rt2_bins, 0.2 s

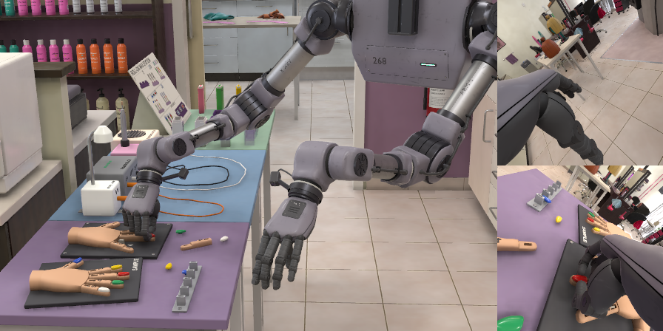R 471 -494 13, 4 2 -100, 94 33 4, 2, tips 15 33 104, 22 56 106, 5 43 70, -11 40 62, -27 38 57. L 677 16 139, 14 -4 -99, -98 -11 -14, 96, tips 15 12 123, 26 -105 124, 5 -106 125, -16 -106 122, -40 -102 103. Base. Camera 1730 704 739, -78 -55 -30, -57 82 -2

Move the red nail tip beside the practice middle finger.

0 129 127 131 128 128 128 254 128 128 128 128 128 128 128 128 128 128 128 128 128 128 128 128 128 128 128 128 128 0 128 128 128 128 128 128 128 128 128 128 128 128 128 128 128 128 128 128
